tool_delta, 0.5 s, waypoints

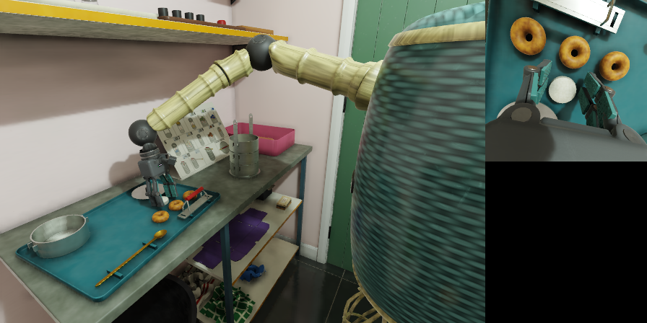R -284 435 777, 19 98 -9, -43 0 -90, 59. Base. Camera 471, -1 37 93, 100 3 0

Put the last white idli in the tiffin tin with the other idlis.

R500500499500499500489 B500500500
